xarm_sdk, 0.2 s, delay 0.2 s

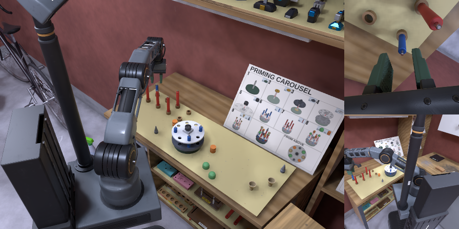R 319 556 111, -1 -1 -100, -96 29 1, 32. Base. Camera 79 -675 922, 19 74 -64, 97 -26 -2
arm.set_servo_cartesian([318.7, 556.1, 110.9, 179.7, -0.4, -106.9])
arm.set_gripper_position(292)
base.move(0.0, 0.0, 0.0)

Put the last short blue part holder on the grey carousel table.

arm.set_servo_cartesian([318.6, 556.2, 91.2, 179.7, -0.4, -106.8])
